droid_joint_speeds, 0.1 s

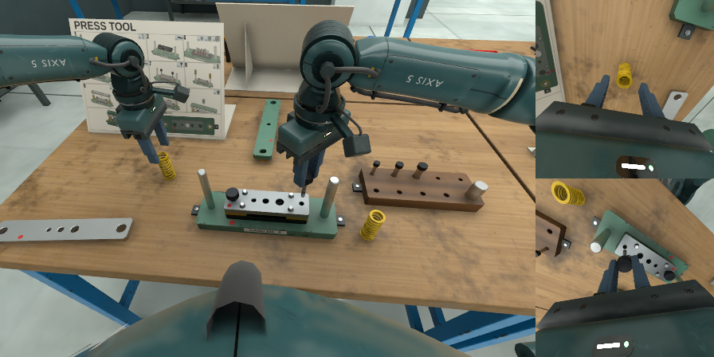R joints 89 35 -83 111 -89 96 -139, 408 -103 993, 0 0 -100, -58 82 0, 24. L joints 104 30 -119 73 -72 73 -62, 564 205 942, 0 0 -100, -98 17 0, 52. Torso joints 398. Base. Head -5 48. Camera 108 -7 1324, 67 -6 -74, -9 -100 0

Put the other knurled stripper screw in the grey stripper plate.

[-0.04, 0.00, -0.02, -0.01, -0.04, -0.03, 0.00, 0.99, -0.01, -0.01, 0.00, -0.02, 0.00, 0.00, -0.01, 0.53, 0.001, 0.000, 0.000, 0.00, 0.00, 0.00]
